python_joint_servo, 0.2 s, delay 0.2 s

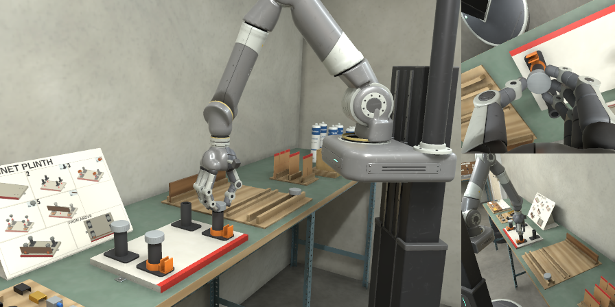R joints 3 31 -10 127 9 26 -60, 477 -79 123, 2 2 -100, 89 46 2, 43, tips 0 -32 176, 30 21 176, 0 34 179, -30 20 176. Torso joints 918. Base. Camera 512 1193 535, -5 -98 -20, -100 5 1
arm.servo_j([0.050, 0.546, -0.166, 2.208, 0.165, 0.453, -1.048])
arm.gripper.move(0.043)
arm.move_thumb(0.000, -0.032, 0.176)
arm.move_index(0.030, 0.021, 0.176)
arm.move_middle(0.000, 0.034, 0.179)
arm.move_ring(-0.030, 0.020, 0.176)
torso.move(0.918)
base.move(0.000, 0.000, 0.000)

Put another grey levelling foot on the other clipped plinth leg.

arm.servo_j([-0.223, 0.591, -0.453, 2.213, 0.476, 0.503, -0.377])
arm.gripper.move(0.028)
arm.move_thumb(0.000, -0.019, 0.172)
arm.move_middle(0.000, 0.020, 0.175)
